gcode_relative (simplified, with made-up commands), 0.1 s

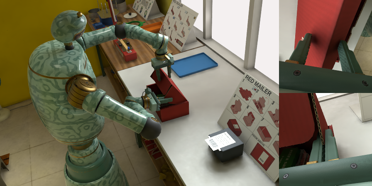R 499 -116 913, 98 -2 -18, -2 -100 0, 2. L 522 2 977, 2 -2 -100, -100 2 -2, 49. Base. Camera 66 -1258 1845, 19 79 -58, 94 -32 -13

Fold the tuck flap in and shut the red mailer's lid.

T1 G91 G1 X-1.7 Y-1.0 Z0.0 A-0.3 B-0.1 C0.4 S22.2
T2 G91 G1 X0.0 Y0.0 Z0.0 A0.0 B0.0 C0.0 S49.2
